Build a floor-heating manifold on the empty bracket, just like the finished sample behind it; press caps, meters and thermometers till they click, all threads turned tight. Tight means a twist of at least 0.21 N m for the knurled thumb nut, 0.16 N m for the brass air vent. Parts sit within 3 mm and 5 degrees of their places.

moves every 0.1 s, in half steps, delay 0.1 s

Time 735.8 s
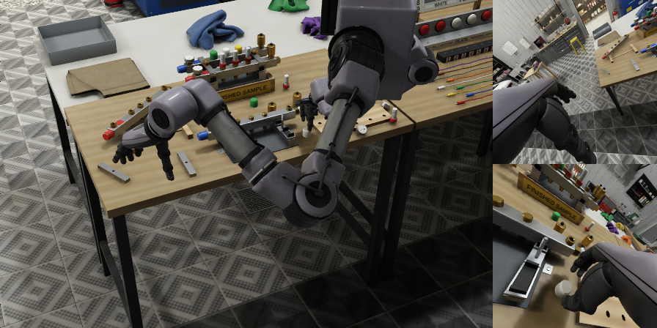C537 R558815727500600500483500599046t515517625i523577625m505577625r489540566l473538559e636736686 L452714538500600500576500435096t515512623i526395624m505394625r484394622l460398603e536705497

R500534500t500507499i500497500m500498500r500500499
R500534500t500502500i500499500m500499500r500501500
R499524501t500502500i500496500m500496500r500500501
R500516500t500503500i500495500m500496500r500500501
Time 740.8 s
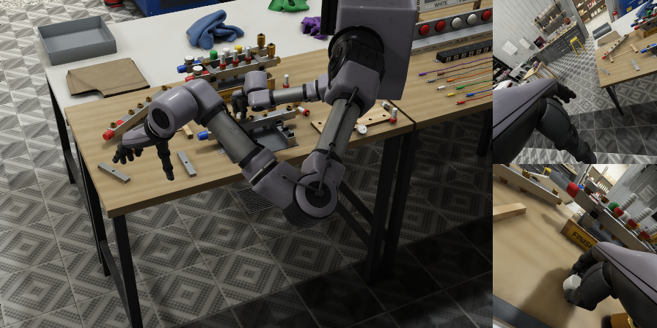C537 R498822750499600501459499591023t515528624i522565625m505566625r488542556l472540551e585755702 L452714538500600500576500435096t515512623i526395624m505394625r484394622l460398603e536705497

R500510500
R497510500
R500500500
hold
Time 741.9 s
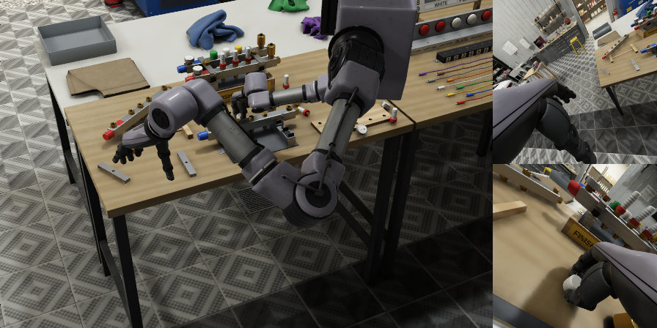C537 R498823750499600501459499591023t515528624i522564625m505566625r488542556l472540551e584756702 L452714538500600500576500435096t515512623i526395624m505394625r484394622l460398603e536705497

Rr500499500
Ri500501500m500501500
Rt500499500m500501500
R500498500t500498500i500502500m500502500
R500492500t500494500i501507500m500506500r500500502l500499501
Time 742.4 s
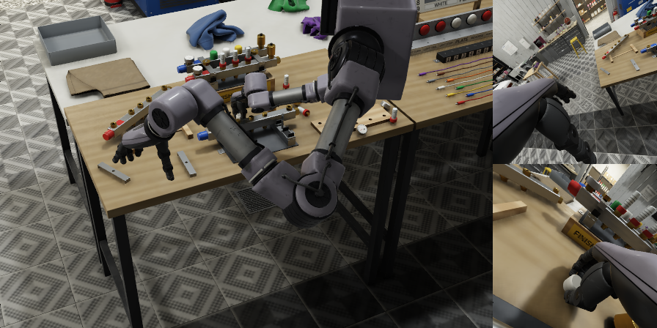C537 R498824750499600501459499591027t515525624i522567626m505568625r488542556l472540551e584756702 L452714538500600500576500435096t515512623i526395624m505394625r484394622l460398603e536705497

R500480500t500493500i501509500m500507500r500499505l500499504
R500468500t500495500r500498506l501498505
R500458500i500503500r500499506l500498505
R500458500r500500505l500499505
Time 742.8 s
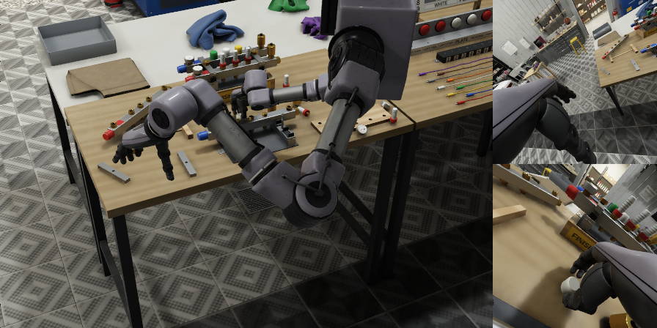C537 R498820750499600501459499591041t515519624i523575626m505575625r489540561l473539554e585755703 L452714538500600500576500435096t515512623i526395624m505394625r484394622l460398603e536705497

R500466500
R500480500r500500502
R500492500
hold
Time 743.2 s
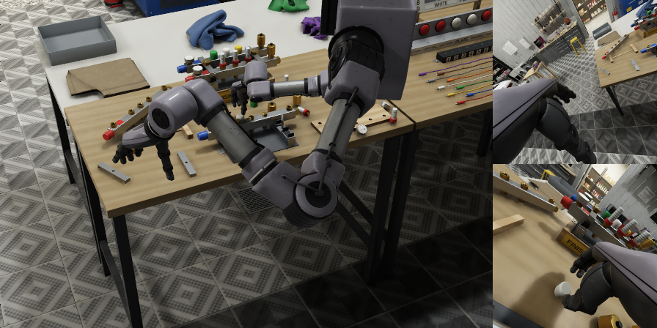C537 R498813750499600501459499591042t515518624i523576626m505575625r489540566l473538559e587755704 L452714538500600500576500435096t515512623i526395624m505394625r484394622l460398603e536705497

hold
B503501500
B513504500
B526508500
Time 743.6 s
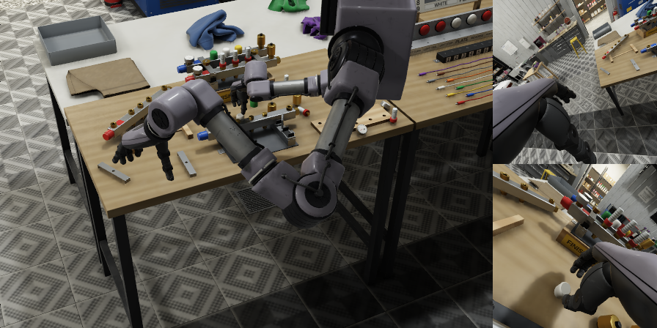C537 R497813750499600501459499591042t515518624i523576626m505575625r489540566l473538559e587755705 L452714538500600500576500435096t515512623i526395624m505394625r484394622l460398603e536705497

B540512501
B551515501
B558517501
B560517501
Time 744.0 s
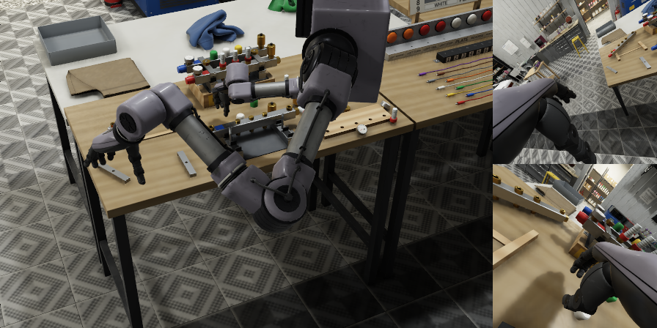C537 R479813746499600501459499591042t515518624i523576626m505575625r489540566l473538559e571755702 L433714534500600500576500435096t515512623i526395624m505394625r484394622l460398603e521705494

B557517501
B553516501
B545513500
B533510500
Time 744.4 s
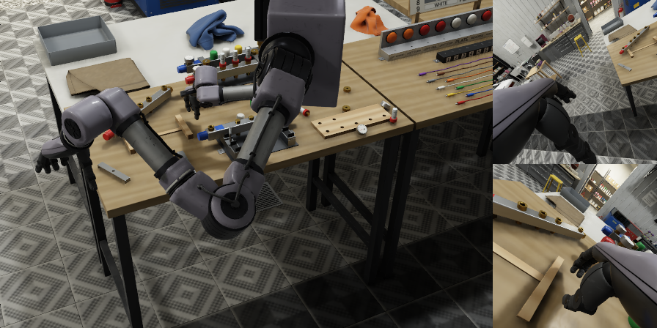C537 R454813741499600501459499591042t515518624i523576626m505575625r489540566l473538559e546755697 L409714529500600500576500435096t515512623i526395624m505394625r484394622l460398603e496705489

B519506500
hold
hold
hold
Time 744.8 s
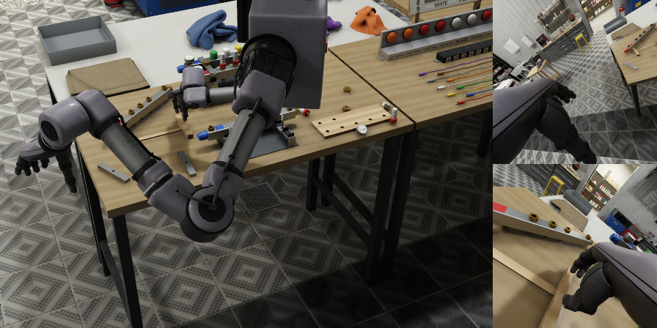C537 R446812739499600501459499591042t515518624i523576626m505575625r489540566l473538559e536755695 L401714527500600500576500435096t515512623i526395624m505394625r484394622l460398603e486705487

hold
hold
hold
R492498503500496500500t500499500i500501500m500501500
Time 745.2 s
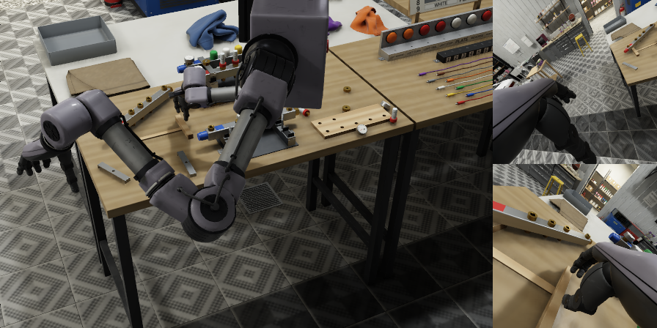C537 R447813740499600501459499591042t515518624i523576626m505575625r489540566l473538559e536755695 L402714528500600500576500435096t515512623i526395624m505394625r484394622l460398603e486705487

R479492507500490500500t500495500i500504500m500505500
R453484516500480500500t500494500i501505500m500506500
R431478525500470500500
R414470530500460503500i500502500
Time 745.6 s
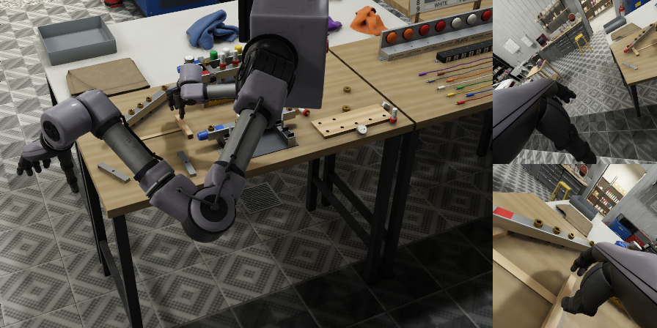C537 R440811742499600501450499586052t515514624i523580626m505580625r489540566l473538559e533754697 L402714528500600500576500435096t515512623i526395624m505394625r484394622l460398603e486705487

R403468533500454503500
R400474536500454503500
R401482535499456501500
R410492532499460501500
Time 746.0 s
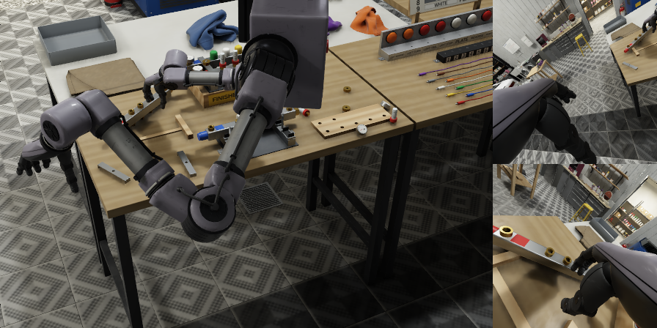C537 R422806748498600500428498569054t515512624i524581626m505581625r489540566l473538559e519751704 L402714528500600500576500435096t515512623i526395624m505394625r484394622l460398603e486705487

R424502526500466503500
R453508516500478503500
R479508507500488500500
hold
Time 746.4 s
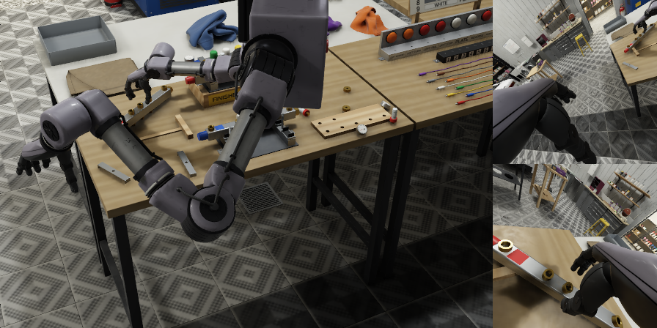C537 R406805754497600499413498549054t515512624i524581626m505581625r489540566l473538559e503746708 L402714528500600500576500435096t515512623i526395624m505394625r484394622l460398603e486705487

hold
hold
hold
hold
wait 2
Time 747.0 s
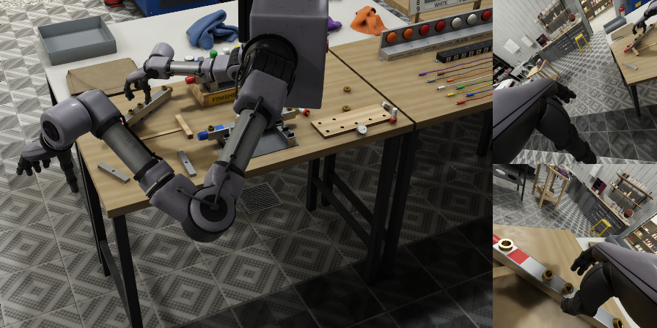C537 R406806754498600499412498548054t515512624i524581626m505581625r489540566l473538559e501746708 L402714528500600500576500435096t515512623i526395624m505394625r484394622l460398603e486705487

hold
R499506501
R499516501500500503500t500503500i500498500m500498500
R500532500t500506500i500495500m500495500
R501544499
R500542500i500498500m500499500
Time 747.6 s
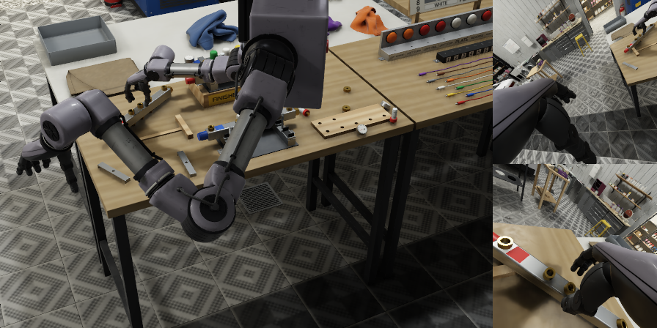C537 R406809754496600499412497548049t515515624i523579626m505579625r489540566l473538559e500746707 L402714528500600500576500435096t515512623i526395624m505394625r484394622l460398603e486705487

R499534501t501512499i500494499m500495499r500500498l500500499
R500524500t500501500i500496500m500497500r500500501l500500501
R500514500t500502500i500495500m500495500r500500501l500500501
Rt500496500i500496500m500496500r500500501
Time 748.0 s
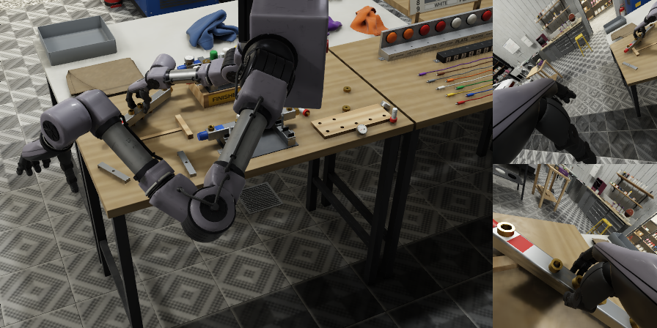C537 R406817754496600499412497548035t515523624i523573625m505574625r489540565l473538559e497745705 L402714528500600500576500435096t515512623i526395624m505394625r484394622l460398603e486705487

Ri500495500m500496500
R500500500i500495500m500496500
Rt500499501i500501500m500496501
Ri500501500m500496501
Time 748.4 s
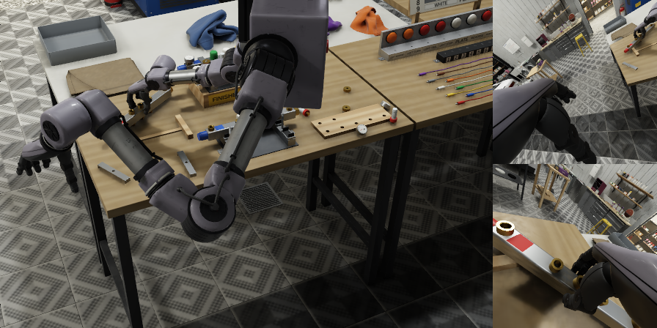C537 R406817754496600499412497548034t515520624i522569626m505569625r489540566l473538560e496745705 L402714528500600500576500435096t515512623i526395624m505394625r484394622l460398603e486705487

Rm500495500
Rt501512498i499493499m500495498r500500499l500500499
Rt502525494i499486497m500490495r500500497l500500497
Rt503535488i499482494m500484492
R500498500t503533488r500500497l500500497
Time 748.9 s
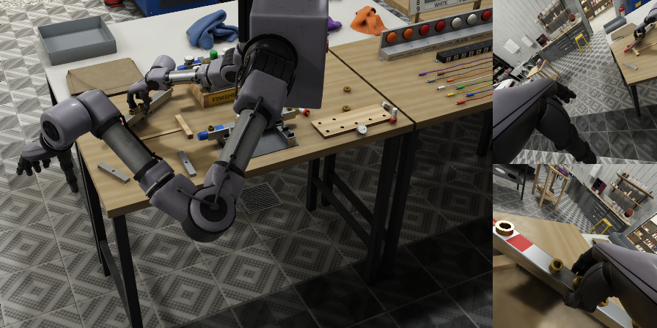C537 R406817754496600499412497548029t515522624i522567625m505566625r489540565l473538559e496745705 L402714528500600500576500435096t515512623i526395624m505394625r484394622l460398603e486705487

R500492500t503534488i498481494m500482492r500500497l500500498
R500476500r500500497l500500498
R499458501r500500497l500500498
R496440504
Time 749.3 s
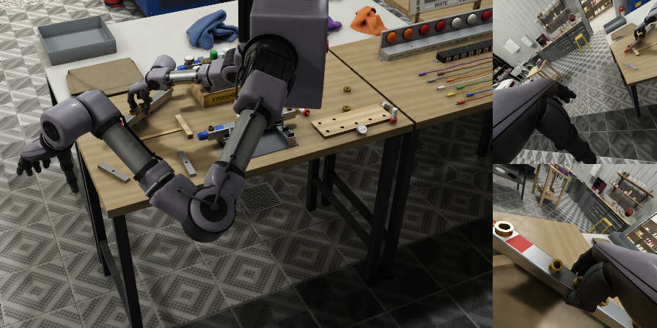C537 R406816753497600499412498548028t514523624i522566625m505566625r489540561l473538555e498746705 L402714527500600500576500435096t515512623i526395624m505394625r484394622l460398603e486705487

R497426503t505535487r500501497l500501498
R499424501
R497424503
R496426501r500501499l500501498
